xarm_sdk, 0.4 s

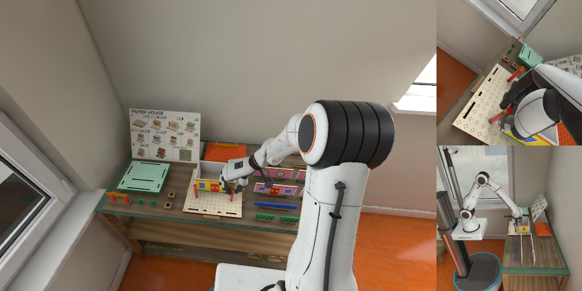R 502 152 862, 1 2 -100, 0 100 2, 10, tips 22 47 176, 34 78 177, 8 78 178, -14 61 79, -31 60 72. Base. Camera 23 166 1615, 71 8 -70, 11 -99 0
arm.set_servo_cartesian([502.0, 151.8, 861.8, 178.8, 0.5, -179.8])
arm.set_gripper_position(64)
arm.move_thumb(21.9, 46.7, 176.5)
arm.move_index(33.6, 78.1, 177.3)
arm.move_middle(8.2, 78.5, 178.2)
arm.move_ring(-14.2, 60.7, 79.4)
arm.move_little(-31.1, 59.6, 71.9)
base.move(0.0, 0.0, 0.0)

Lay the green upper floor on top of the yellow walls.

arm.set_servo_cartesian([502.0, 152.2, 865.4, 178.8, 0.5, -179.9])
arm.set_gripper_position(179)
arm.move_thumb(21.3, 39.1, 176.5)
arm.move_index(33.8, 91.7, 177.9)
arm.move_middle(8.7, 91.9, 177.7)
arm.move_ring(-14.1, 58.0, 87.8)
arm.move_little(-29.8, 55.1, 81.1)
